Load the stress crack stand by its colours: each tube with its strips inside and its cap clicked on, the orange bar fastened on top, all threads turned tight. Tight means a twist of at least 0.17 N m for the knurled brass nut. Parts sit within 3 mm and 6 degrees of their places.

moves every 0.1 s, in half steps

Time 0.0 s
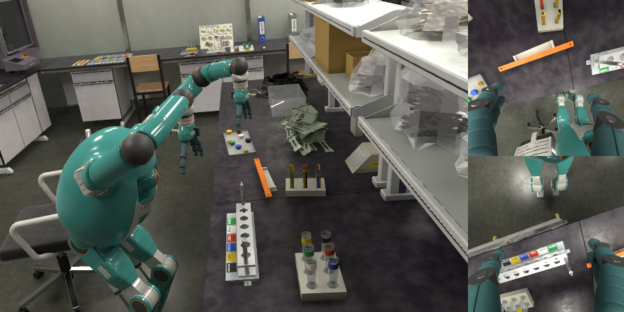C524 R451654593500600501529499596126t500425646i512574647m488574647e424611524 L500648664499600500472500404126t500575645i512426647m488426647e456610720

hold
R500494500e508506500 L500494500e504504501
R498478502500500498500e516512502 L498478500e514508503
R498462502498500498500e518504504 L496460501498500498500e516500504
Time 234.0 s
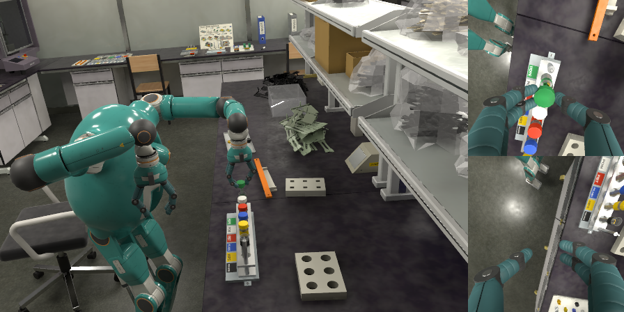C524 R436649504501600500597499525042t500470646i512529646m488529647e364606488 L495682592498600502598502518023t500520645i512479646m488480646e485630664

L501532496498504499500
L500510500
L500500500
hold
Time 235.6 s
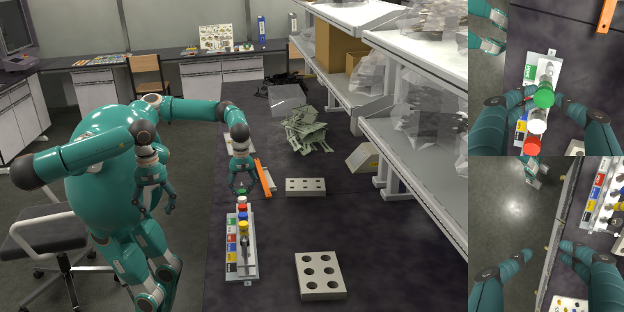C524 R436649504501600500597499525042t500470646i512529646m488529647e364606488 L495690591496600500599504517021t500519644i512480646m488480646e484635664

L499500502502496501500
L499494502502476501500
L499490502500456500500
L497490501500446500500
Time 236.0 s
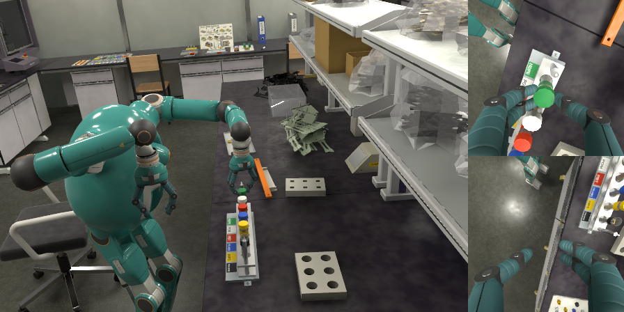C524 R436649504501600500597499525042t500470646i512529646m488529647e364606488 L495688592496600500592504539021t500519644i512480646m488480646e485635665

L497494501500448500500
L500500500500468500500
hold
L500500500
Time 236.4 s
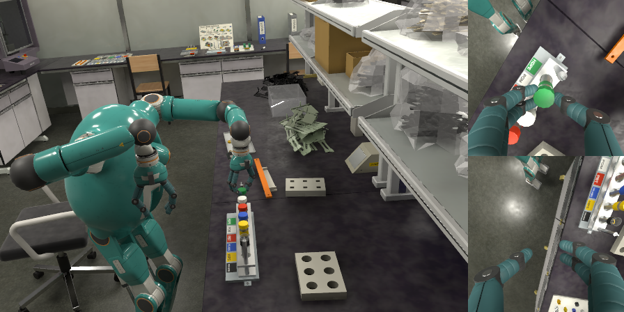C524 R436649504501600500597499525042t500470646i512529646m488529647e364606488 L495688592496600499583504556021t500519644i512480646m488480646e485635665

hold
hold
L499504502498500499500
L499506502
L499506502499500497500
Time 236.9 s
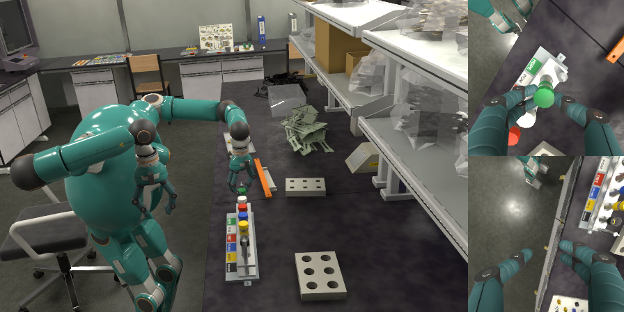C524 R436649504501600500597499525042t500470646i512529646m488529647e364606488 L495689592496600498583504556021t500519644i512480646m488480646e485635666

L500506500
L500504500500500500500
hold
hold
E492500
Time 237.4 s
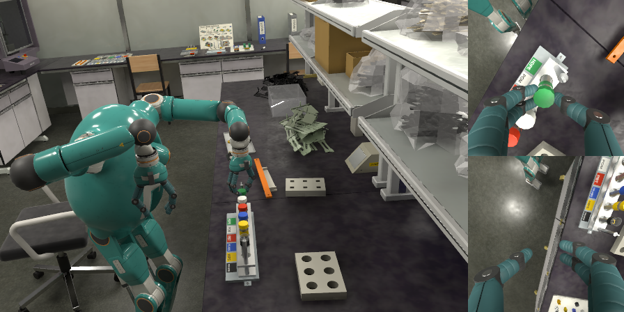C524 R436649504501600500597499525042t500470646i512529646m488529647e364606488 L495689592497600498583504556021t500519644i512480646m488480646e485636666

E469500
E442500
E426500
E432500
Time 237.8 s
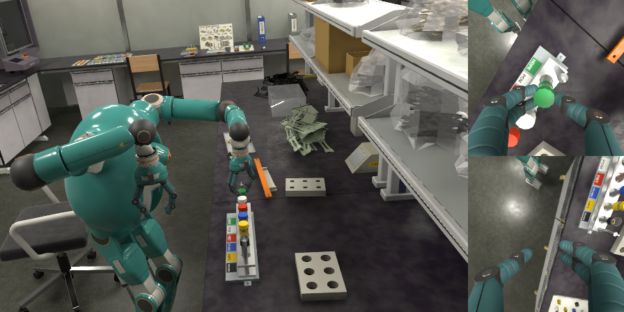C524 R436649504501600500597499525042t500470646i512529646m488529647e364606488 L495689592497600498583504556021t500519644i512480646m488480646e485636666

hold
hold
hold
hold
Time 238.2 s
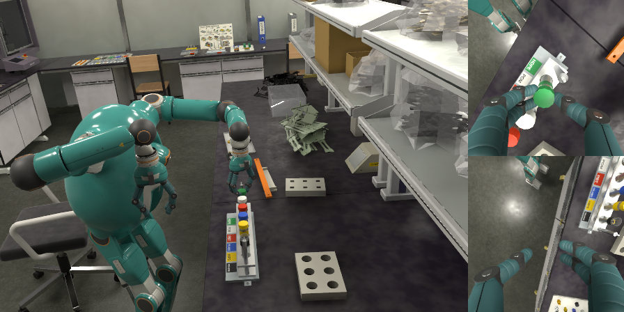C524 R436649504501600500597499525042t500470646i512529646m488529647e364606488 L495689592497600498583504556021t500519644i512480646m488480646e485636666

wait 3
Lt500478491i500518494m500518494
Lt500495498i500504499m500504499
Lt500501500i500499500m500499500
L500496500t500502500i500498500m500498500
L500476502t500503500i500497500m500497500
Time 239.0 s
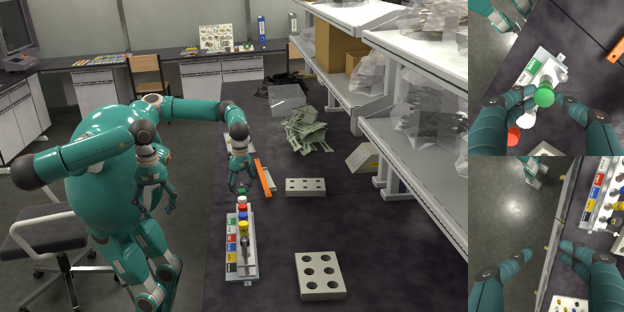C524 R436649504501600500597499525042t500470646i512529646m488529647e364606488 L495689592497600498583504556027t500522645i512477647m488478646e485636666

L502454508t500505500i500495500m500495500
L502446542t500509501i500492500m500492500
L503452578502502500500i500494500
L505470600
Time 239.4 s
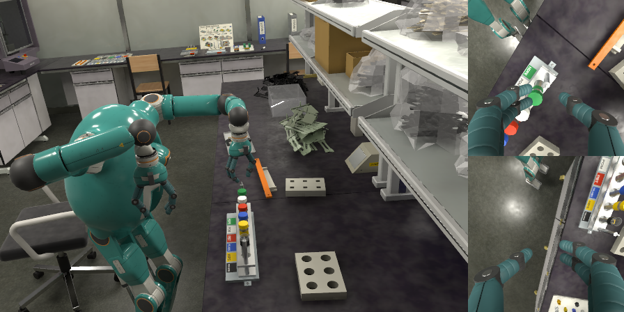C524 R436649504501600500597499525042t500470646i512529646m488529647e364606488 L495678604497600498583503555042t500530645i512470647m488471646e486630675

L505488608502504500500
L505500610502504500500t500501500
L505506610502502500500t500501500
L505510610502502500500
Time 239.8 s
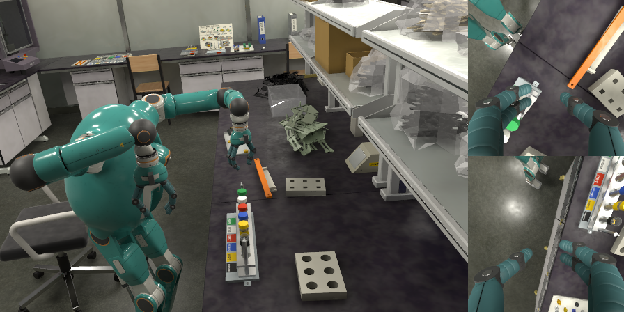C524 R436649504501600501597499525042t500470646i512529646m488529647e364606488 L496678628498600499584502553044t500531645i512470647m488470646e484630698

L505514610502504500500
L505516612
L505516610502502498500
L505516608502502498500
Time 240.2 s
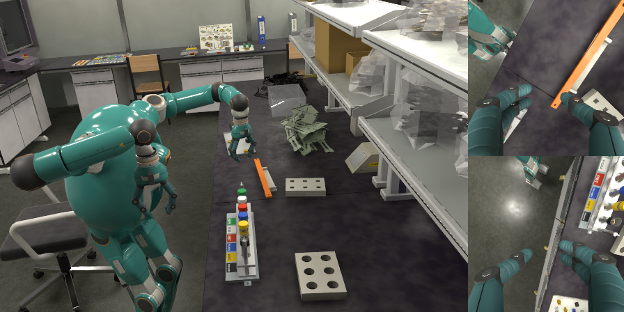C524 R436649504501600501597499525042t500470646i512529646m488529647e364606488 L497681653499600500586501552044t500531645i512470647m488470646e475629720

L505518608502504500500
L505520608502504500500
L505520610e433468571
L505522608502502498500
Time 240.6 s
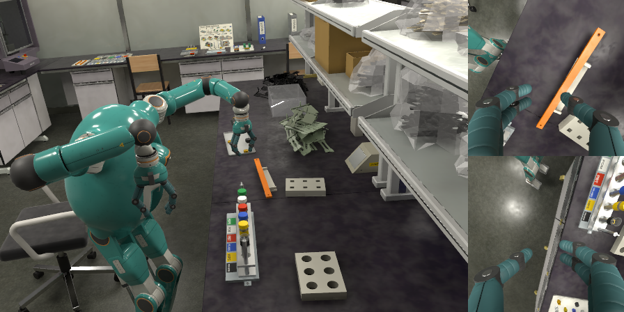C524 R436649504501600501597499525042t500470646i512529646m488529647e364606488 L498686677499600501587500550044t500531645i512470647m488470646e461624737

L505522608502504498500
L505522608
L505522608502502500500
L505524608502502498500
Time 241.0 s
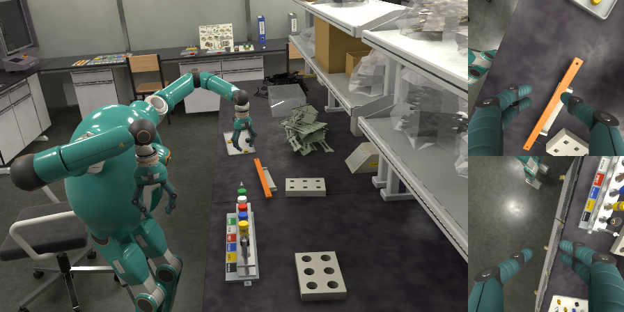C524 R436649504501600500597499525042t500470646i512529646m488529647e364606488 L499691701500600502588499548044t500531645i512470647m488470646e447617747

L507524608502502498500
L507524608502504498500
L505522608
L505524608502502500500
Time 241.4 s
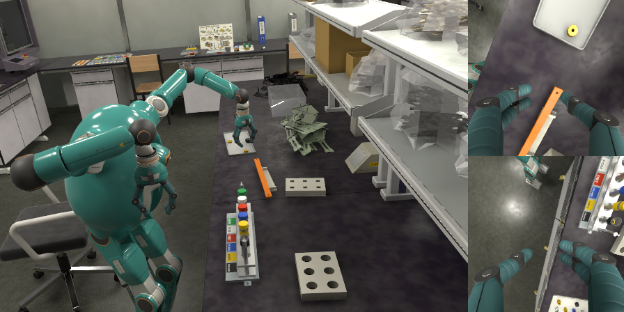C524 R436649504501600500597499525042t500470646i512529646m488529647e364606488 L501696725501600503589498546044t500531645i512470647m488470646e437610751

L505524608502502498500
L505524608502504498500
L505524608
L505526608502502498500
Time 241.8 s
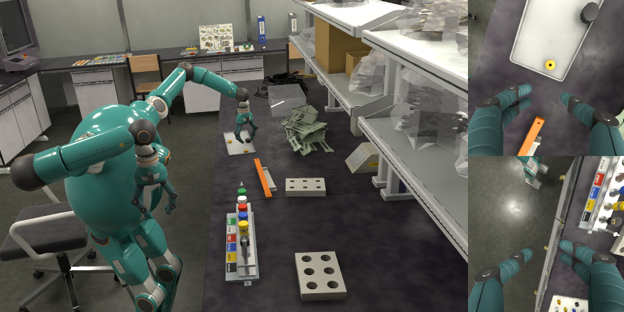C524 R436649504501600500597499525042t500470646i512529646m488529647e364606488 L502701749502600503590497544044t500531645i512470647m488470646e434609751

L505526608502504498500
L505526606
L505528606502502498500
L505528606504504498500
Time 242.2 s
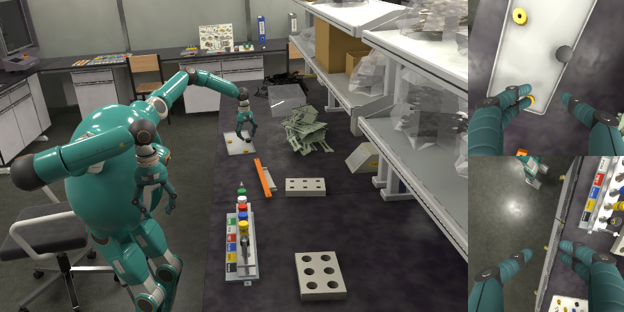C524 R436649504501600500597499525042t500470646i512529646m488529647e364606488 L503707773503600504591495542044t500531645i512470647m488470646e436614752

L505528602
L505528580
Re500500500 L503524556502502498500e522536494
L500514528
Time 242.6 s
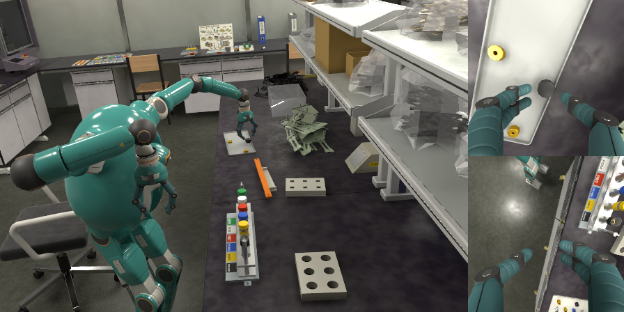C524 R436649504501600500597499525042t500470646i512529646m488529647e364606488 L504712789504600505591494540044t500531645i512470647m488470646e442625751

L502504508
hold
hold
L500498500
hold
